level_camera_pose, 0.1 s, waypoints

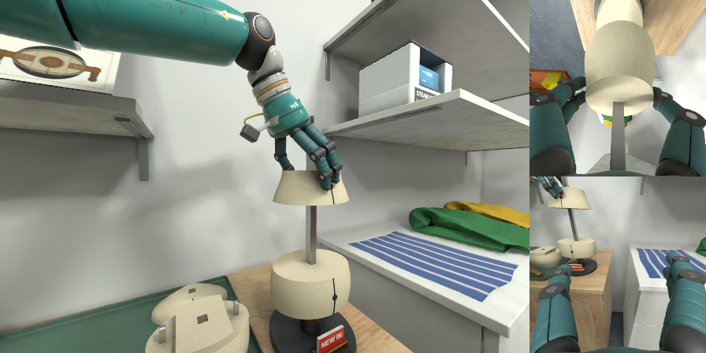R 386 132 158, -46 4 89, 88 -8 46, 126, tips 0 -75 146, 12 74 147, -12 74 147. L 81 10 330, 43 88 22, -44 -1 90, 85, tips 0 53 145, 12 -50 147, -12 -49 147. Base. Head -12 2. Camera 1115, 0 3 100, 100 0 0
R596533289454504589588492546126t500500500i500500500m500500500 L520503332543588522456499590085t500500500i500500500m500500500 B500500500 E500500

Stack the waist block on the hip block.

R596533289454504589589493546126t500501500 L520520333544587523455499589071t500462494i500530496m500530496 E498501
